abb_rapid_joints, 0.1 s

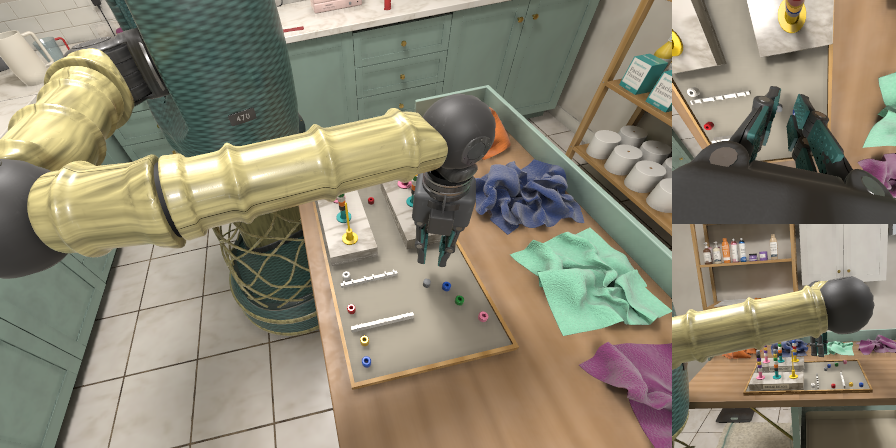R joints 98 11 84 95 97 85 -55, 668 190 909, -1 0 -100, 65 76 -1, 21. Torso joints 564. Camera 933 -65 1383, -63 21 -75, 43 90 -11
MoveAbsJ [97.6,10.6,84.3,95.3,97.5,85.3,-55.4], vmax, fine, tool0;
g_MoveTo 21.1;
Set_torso [564.0];

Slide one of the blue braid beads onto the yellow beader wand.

MoveAbsJ [96.3,8.8,83.2,91.5,95.5,84.0,-61.2], vmax, fine, tool0;
